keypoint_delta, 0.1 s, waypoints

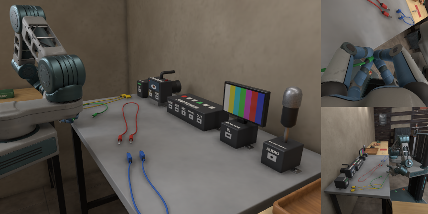R -351 348 935, 70 50 -51, -57 -6 -82, 6, tips 0 -16 156, 9 0 153, 0 9 154, -16 0 156. Base. Camera 391, 0 31 95, 100 0 0

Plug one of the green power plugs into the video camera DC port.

R500496500495500495503500505t500506497i494500496m500492495r512500494 B500500500
